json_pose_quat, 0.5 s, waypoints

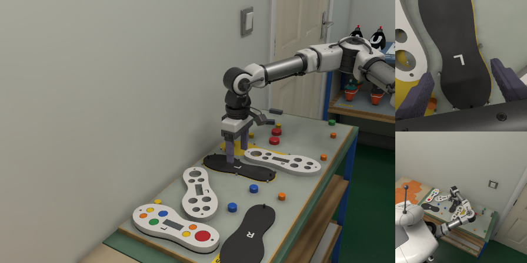R 674 250 76, 1 1 -100, -42 91 0, 77. Base. Camera -97 833 623, 78 -45 -44, -53 -85 -5
{"arm": {"position": [0.674, 0.250, 0.076], "rotation": [0.007, -0.215, 0.977, 0.002], "gripper": 0.077}, "base": [0.000, 0.000, 0.000]}

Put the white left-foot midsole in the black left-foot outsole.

{"arm": {"position": [0.654, 0.361, 0.083], "rotation": [0.002, 0.081, 0.997, 0.000]}}
